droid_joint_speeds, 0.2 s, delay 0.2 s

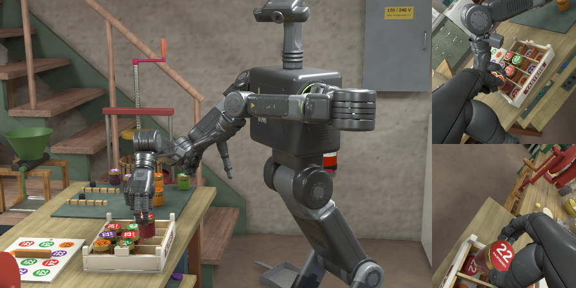R joints 46 9 -44 88 43 -78 -6, 500 36 151, -1 -1 -100, 58 82 -1, 44, tips 16 16 124, 24 75 125, 7 76 125, -10 42 56, -22 42 51. L joints 109 65 -104 133 89 -51 15, 347 150 291, 0 0 -100, -57 82 0, 96, tips 15 12 123, 21 -106 124, 4 -106 125, -13 -107 122, -28 -104 102. Torso joints 375. Base. Camera 1011 1564 740, -42 -88 -23, -90 44 -2

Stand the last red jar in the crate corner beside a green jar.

[0.00, -0.01, 0.00, -0.02, 0.00, 0.01, -0.01, 0.69, 0.000, 0.000, 0.000, 0.000, 0.000, 0.000, 0.000, 0.000, 0.000, 0.000, 0.000, 0.000, 0.000, 0.000, 0.000, 0.00, 0.01, 0.00, 0.00, 0.01, 0.00, -0.01, 0.00, 0.000, 0.000, 0.000, 0.000, 0.000, 0.000, 0.000, 0.000, 0.000, 0.000, 0.000, 0.000, 0.000, 0.000, 0.000, 0.000, 0.000, 0.000, 0.00]
